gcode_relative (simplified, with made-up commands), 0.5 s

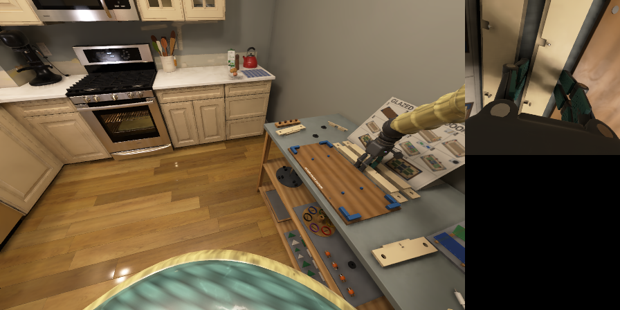R 883 -457 23, -1 -1 -100, -55 84 0, 59. Base. Camera 129 26 618, 69 23 -68, 32 -95 0

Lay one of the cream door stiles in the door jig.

G91 G1 X0.7 Y-0.1 Z-0.6 A0.2 B-0.4 C0.0 S40.3
